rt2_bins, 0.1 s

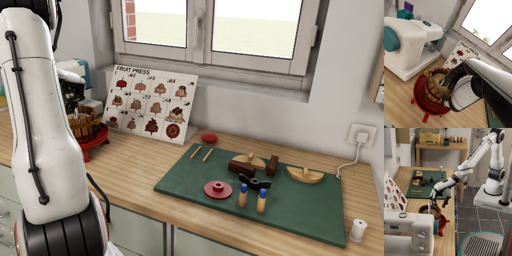R 312 608 194, 5 16 -99, 87 48 12, 27, tips 21 41 176, 34 89 178, 9 89 177, -14 60 85, -31 57 76. Base. Camera -46 -375 582, 65 63 -42, 71 -71 3

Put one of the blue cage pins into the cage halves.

0 135 111 129 126 127 128 202 128 128 128 128 128 128 128 129 128 128 130 129 128 128 128 128 128 128
